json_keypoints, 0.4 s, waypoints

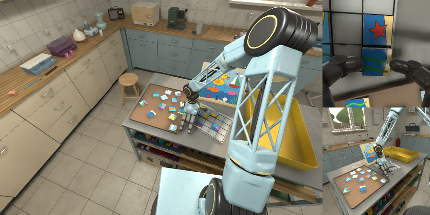R 580 55 31, -15 -19 -97, -88 48 4, 41, tips 0 -33 158, 30 115 165, 0 32 160, -30 120 161. Base. Camera 16 214 844, 62 8 -78, 14 -99 0
{"arm": {"points": [598.5, 78.3, 146.9, 607.1, 40.5, 29.3, 553.4, 69.7, 31.9], "thumb": [0.0, -32.7, 158.3], "index": [30.3, 115.3, 164.7], "middle": [0.0, 31.8, 160.4], "ring": [-30.3, 119.9, 161.4]}, "base": [0.0, 0.0, 0.000]}

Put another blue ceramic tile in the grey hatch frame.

{"arm": {"points": [598.6, 78.4, 141.3, 600.5, 44.0, 24.0, 560.0, 66.3, 26.0], "thumb": [0.0, -30.2, 157.5], "index": [30.3, 115.2, 164.7], "middle": [0.0, 29.2, 159.4], "ring": [-30.3, 120.6, 161.0]}, "base": [0.3, 0.0, 0.001]}
